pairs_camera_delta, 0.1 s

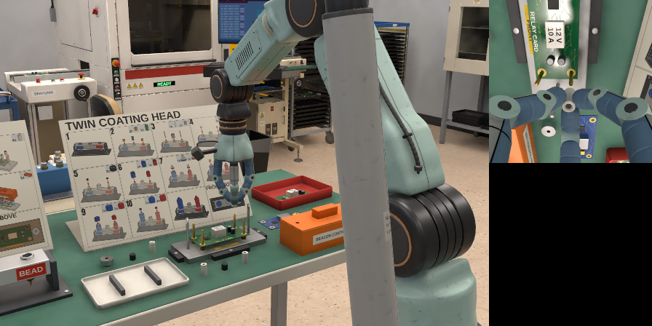R -23 76 1246, 1 96 28, -4 -28 96, 7, tips 0 -13 146, 9 6 145, -9 5 146. Base. Camera 1394, 0 -96 -29

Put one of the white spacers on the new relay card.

position x=+0 y=+11 z=+2 rotation rx=+0.4 ry=-0.1 rz=+0.2 grip=-7 thumb thumb_x=+0 thumb_y=+8 thumb_z=-4 index index_x=-8 index_y=-7 index_z=-5 middle middle_x=+10 middle_y=-5 middle_z=-6 | base forward=+0 left=+0 turn_left=+0.0
